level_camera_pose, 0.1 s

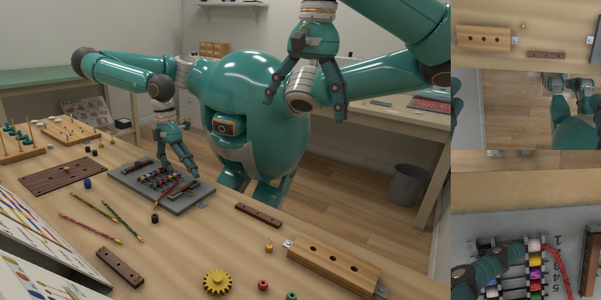R -135 399 717, 11 99 -9, 79 -14 -60, 85, tips 0 -9 143, 12 82 143, -12 104 128. L 154 140 526, 0 100 0, -80 0 60, 126, tips 0 75 145, 12 -74 147, -12 -74 147. Base. Camera 434, 2 42 91, 100 -4 0
R466600429511599491579486440085t500500500i500500500m500500500 L539535381500600500420500560126t500500500i500500500m500500500 B500500500

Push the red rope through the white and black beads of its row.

R465600430511599491579486440084t500502499i500499500m500499500
